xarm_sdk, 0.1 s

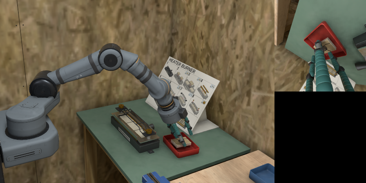R 712 -102 51, 47 -5 -88, -88 8 -47, 63. Base. Camera -110 -1090 826, 46 79 -40, 87 -49 3
arm.set_servo_cartesian([711.7, -102.0, 50.7, -151.9, -0.4, -95.1])
arm.set_gripper_position(420)
base.move(0.0, 0.0, 0.0)

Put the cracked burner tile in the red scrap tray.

arm.set_servo_cartesian([711.7, -102.0, 37.7, -151.8, -0.4, -95.1])
arm.set_gripper_position(402)
